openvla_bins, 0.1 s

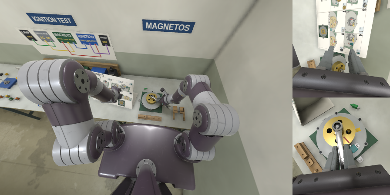R 107 23 876, -46 7 88, 62 -69 38, 17. L -201 -28 698, -5 -10 99, 34 -94 -8, 40. Base. Camera 1687, 0 -50 -87

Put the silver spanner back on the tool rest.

128 126 125 128 128 128 0 128 128 128 128 128 128 109 128 128 128
